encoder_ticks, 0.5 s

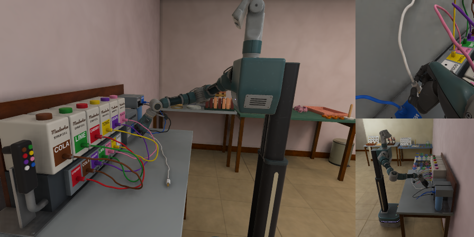R joints 51 50 -65 83 60 -49 -78, 641 -277 891, 61 -42 -67, 2 86 -51, 4, tips 18 33 106, 20 59 108, 6 45 62, -10 43 55, -22 43 50. Torso joints 782. Base. Camera 266 897 1290, 10 -97 -23, -99 -11 3
2627,2621,1312,2996,2731,1485,1156,4,18,33,106,20,59,108,6,45,62,-10,43,55,-22,43,50,782,0,0,2048

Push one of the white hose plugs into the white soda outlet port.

2650,2562,1308,2885,2773,1494,1059,0,18,42,102,20,48,102,6,45,61,-11,44,55,-22,42,51,782,0,0,2048
